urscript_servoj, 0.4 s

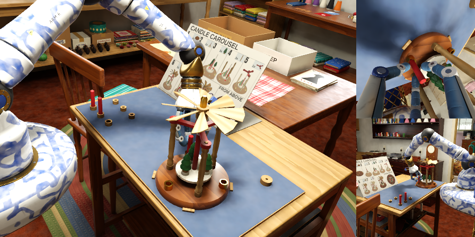R joints -32 54 -41 88 8 60 110, 533 -54 82, -20 -43 -88, -35 -81 47, 28, tips 0 -22 146, 19 11 146, -19 11 147. Torso joints 520. Base. Camera 82 -640 606, 48 70 -52, 85 -52 9
servoj([-0.5605, 0.9473, -0.7087, 1.5334, 0.1427, 1.0460, 1.9245])
rq_move(205)
set_thumb([0.000, -0.022, 0.146])
set_index([0.019, 0.011, 0.146])
set_middle([-0.019, 0.011, 0.147])
set_torso([0.520])
set_base([0.000, 0.000, 0.0000])

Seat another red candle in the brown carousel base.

servoj([-0.6158, 0.8844, -0.7311, 1.4890, 0.1186, 1.1581, 1.9465])
rq_move(200)
set_thumb([0.000, -0.024, 0.146])
set_index([0.020, 0.012, 0.146])
set_middle([-0.020, 0.012, 0.147])
set_base([0.000, 0.000, -0.0001])
